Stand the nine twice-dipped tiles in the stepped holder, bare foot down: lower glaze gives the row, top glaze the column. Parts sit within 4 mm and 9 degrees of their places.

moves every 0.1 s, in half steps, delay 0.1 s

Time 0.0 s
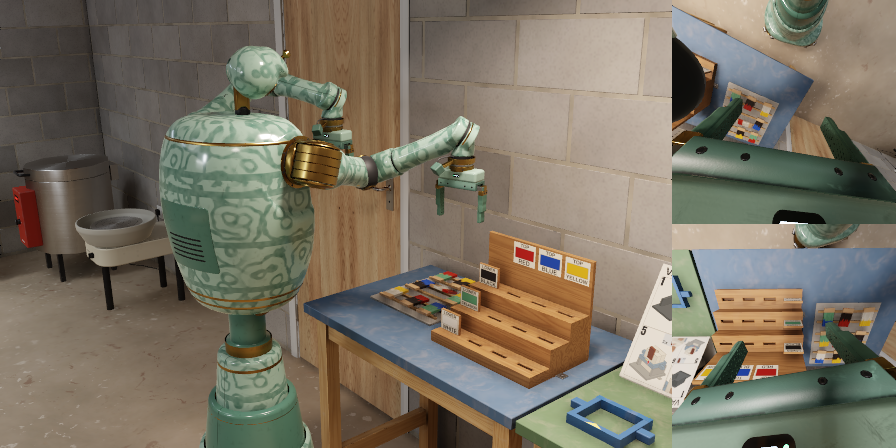C517 R576637686499600500425499566110e515610712 L494618739499600500425499567110e435553780

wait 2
Re504514493
Re507522490
L499500499
R499498499 L499498499
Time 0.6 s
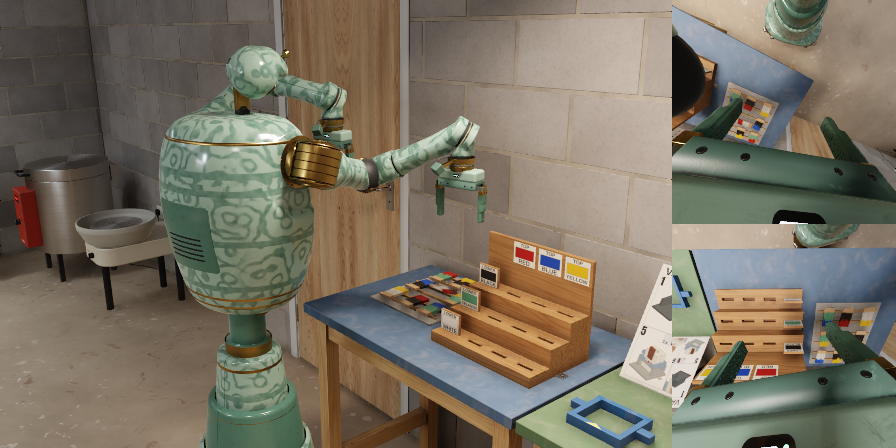C517 R576637686499600500425499566110e516612711 L494618739499600500425499567110e435553780

hold
hold
hold
R500500500
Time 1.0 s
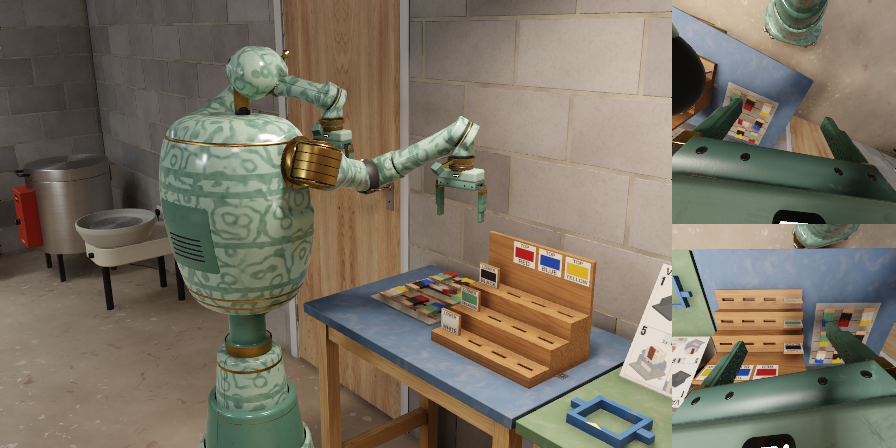C517 R576637686499600500425499566110e516612711 L494618739499600500425499567110e435553780

B500500498
B500501493
B500501486
B499502480
B499502473
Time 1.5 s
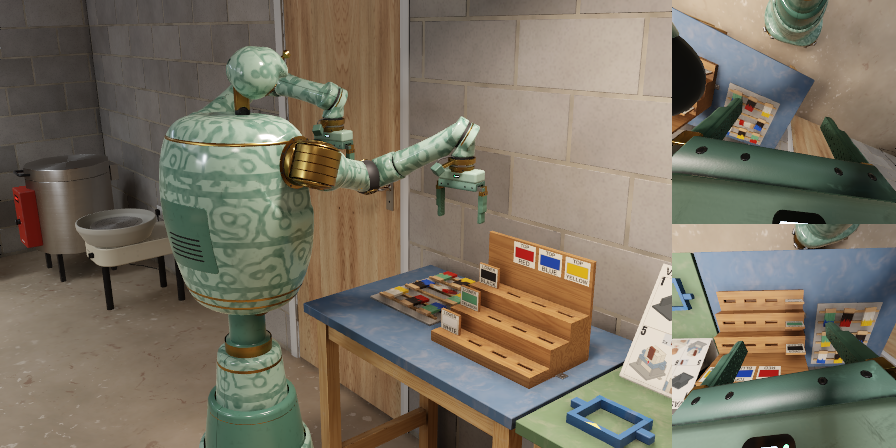C517 R576637685499600500426499567110e517612710 L494618738499600500426499568110e437553780

B499503467
B499504462
B499504456
B499504450
